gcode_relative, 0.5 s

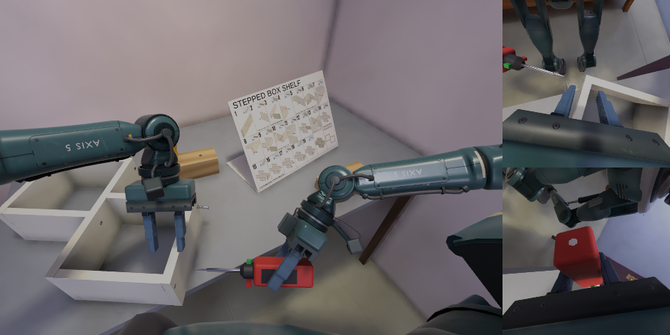R 268 -143 132, -29 72 -64, -67 32 67, 42. L 381 29 176, -48 17 -86, 34 94 -1, 40. Base. Head -22 42. Camera 107 -31 580, 69 -28 -67, -37 -93 0

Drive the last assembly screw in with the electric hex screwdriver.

T1 G91 G1 X103.5 Y-58.8 Z-38.7 A-11.9 B-23.6 C3.0 S32.0
T2 G91 G1 X11.7 Y-17.2 Z3.0 A-6.4 B-4.2 C33.9 S39.8
